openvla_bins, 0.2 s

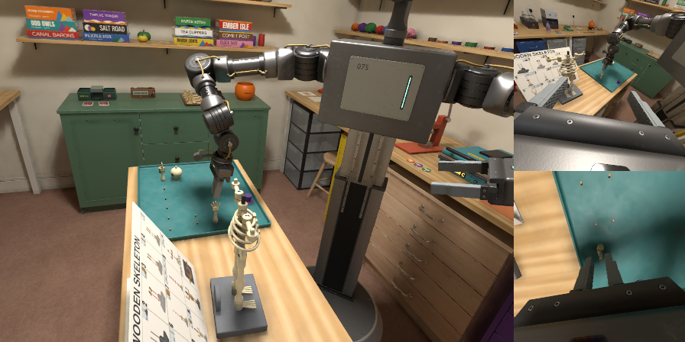R -149 80 1124, -22 89 40, -35 -45 82, 22. L 364 10 611, -82 -5 57, 55 -34 76, 110. Base. Camera 726, 8 -89 -45

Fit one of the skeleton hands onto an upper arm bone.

128 132 130 126 127 129 50 128 128 128 128 128 128 255 128 128 128
